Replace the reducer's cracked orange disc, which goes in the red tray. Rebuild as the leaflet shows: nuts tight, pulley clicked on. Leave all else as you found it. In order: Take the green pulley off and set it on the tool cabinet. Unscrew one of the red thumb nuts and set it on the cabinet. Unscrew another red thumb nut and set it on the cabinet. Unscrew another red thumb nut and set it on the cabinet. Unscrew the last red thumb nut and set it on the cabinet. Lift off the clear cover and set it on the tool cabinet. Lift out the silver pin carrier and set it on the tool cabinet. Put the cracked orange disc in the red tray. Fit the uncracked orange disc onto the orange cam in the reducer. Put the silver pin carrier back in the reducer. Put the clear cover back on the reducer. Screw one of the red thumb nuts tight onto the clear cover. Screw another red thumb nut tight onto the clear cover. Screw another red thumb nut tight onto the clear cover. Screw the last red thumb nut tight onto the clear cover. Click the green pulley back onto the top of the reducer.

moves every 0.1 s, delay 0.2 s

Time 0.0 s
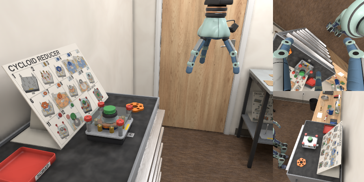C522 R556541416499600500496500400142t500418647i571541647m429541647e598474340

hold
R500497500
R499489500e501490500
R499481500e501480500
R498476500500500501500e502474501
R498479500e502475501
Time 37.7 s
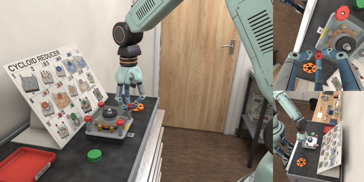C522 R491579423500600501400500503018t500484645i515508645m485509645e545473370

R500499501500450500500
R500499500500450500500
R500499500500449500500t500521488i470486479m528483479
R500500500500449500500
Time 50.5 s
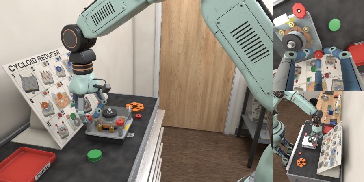C522 R458579402500600501403501475035t500474646i522513646m478512646e528481366

R500500500501552500500
R500500500500551500500
R500500500500552500500
R500500501501552500500
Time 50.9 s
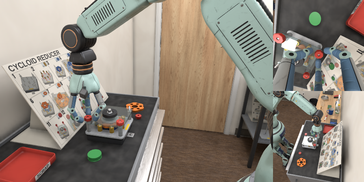C522 R458579402500600500413500550035t500474646i522513646m478512646e528481366

R500500500501552500500
R500500500500552500500
R500500500500552501500
R500500500501553500500
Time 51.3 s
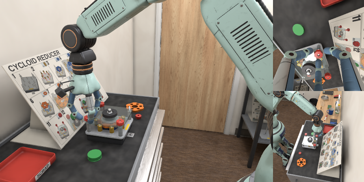C522 R458579403500600500482500598035t500474646i522513646m478512646e528481366

R500500500501552500500
R500500500501552500500
R500500500500552500500
R500500500500551500500
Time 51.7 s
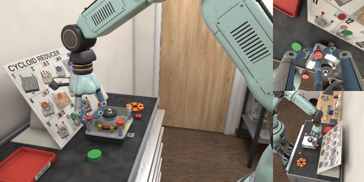C522 R458579403500600500549499587035t500474646i522513646m478512646e528481366

R500500500501552500500
R500500500501551500500
R500500500501551500500
R500500500501548500500
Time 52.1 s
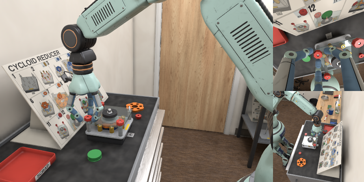C522 R458579403500600500598500519035t500474646i522513646m478512646e528481366

R500500500500530500500
R500500500500510500500
hold
hold
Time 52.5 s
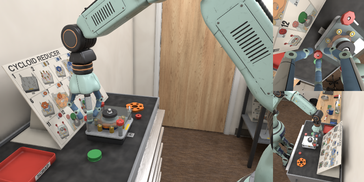C522 R458579403500600500598500482035t500474646i522513646m478512646e528481366

Rt500504500i496498500m503499500
hold
Rt500504500
Rt500504500i496498500m503498500
Rt500504500m503498500
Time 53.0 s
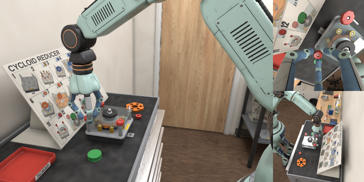C522 R458579403501600500598500483028t500478646i519511646m480511646e528481366

Rt500501500i497498500
Ri500500501
Rt500510496i489494495m511494495
Rt500519491i479488487m521488488
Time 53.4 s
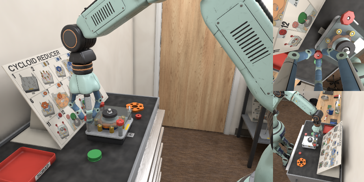C522 R458579403500600500598500483022t500480646i515509646m483510646e528481366

Rm520488488
R500500500500497500500t500517491
R500499499500478501500
R500499499500457501500m520488488
R500499499499448500500t500517491i480489487m521487487
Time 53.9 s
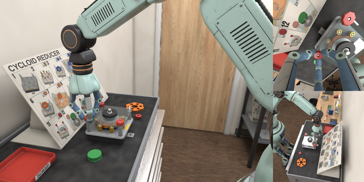C522 R457579403500600500600500504019t500482646i514508645m484509646e528481366

R500499499499446500500t500520489i477487484m524486484
R501499499500446500500t500522487i475486481m526484481
R501499499500446500500t500523487i473485480m527483480
R501499499500447500500
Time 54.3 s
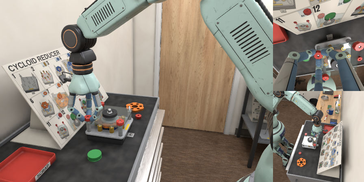C522 R457579402500600500566500575018t500483646i514507645m485510645e528481366

R501498500500446500500
R501498500500446500500
R501499500499447500500
R501498500499445500500
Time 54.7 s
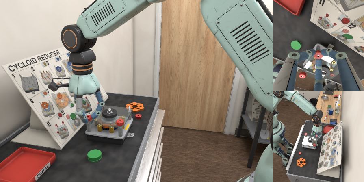C522 R457579402499600500491500600018t500483646i514507645m485510645e528481366

R501498500500445500500
R501498500500446500500
R501498501500446500500
R501499501500446500500
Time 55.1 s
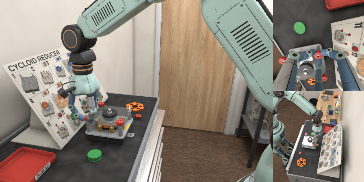C522 R457579402499600500421500562018t500483646i514507645m485510645e528481366

R501498501500446500500
R500498501500446500500i473487481m526482480
R500498501500446500500
R500498501500446500500
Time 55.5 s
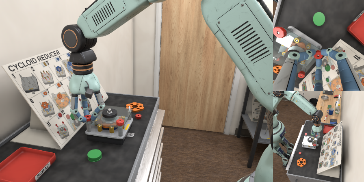C522 R457579402499600500401499486018t500483646i514507645m485509645e528481366

R500498501500446500500
R500498501500446500500
R499498501500446500500
R499498501500445500500
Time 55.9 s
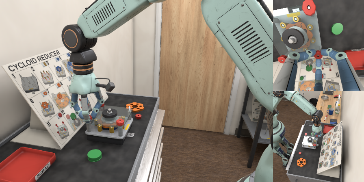C522 R458579402500600500433500426018t500483646i514508645m485509645e529481366

R499498501500446500500
R499498500500447500500
R499498500500446500500
R499498500500446501500
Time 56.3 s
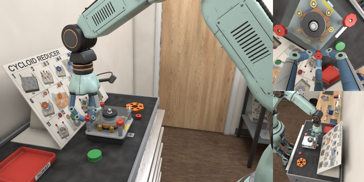C522 R458579402500600500509500400018t500483646i514508645m485509645e528481366

R499498500500450501500
R499498500500469500500
R499498499500488500500
hold
